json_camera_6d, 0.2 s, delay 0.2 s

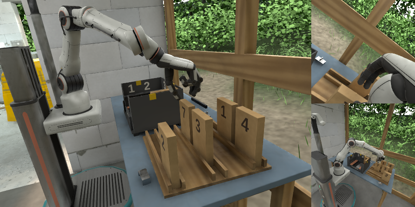R 124 -41 801, 27 90 35, 94 -33 13, 43, tips 21 34 176, 33 98 178, 9 99 178, -14 57 94, -31 56 84. Base. Camera 475, -11 -94 -32
{"arm": {"position": [0.124, -0.041, 0.801], "rotation": [-0.235, -0.293, 0.927, 0.935, -0.328, 0.134], "gripper": 0.043, "thumb": [0.021, 0.034, 0.176], "index": [0.033, 0.098, 0.178], "middle": [0.009, 0.099, 0.178], "ring": [-0.014, 0.057, 0.094], "little": [-0.031, 0.056, 0.084]}, "base": [0.000, 0.000, 0.000]}

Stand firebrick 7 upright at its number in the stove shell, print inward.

{"arm": {"position": [0.127, -0.024, 0.807], "rotation": [-0.235, -0.293, 0.927, 0.935, -0.328, 0.134], "gripper": 0.043, "thumb": [0.021, 0.035, 0.176], "index": [0.033, 0.098, 0.178], "middle": [0.009, 0.098, 0.178], "ring": [-0.014, 0.057, 0.094], "little": [-0.030, 0.056, 0.084]}, "base": [0.000, 0.000, 0.001]}
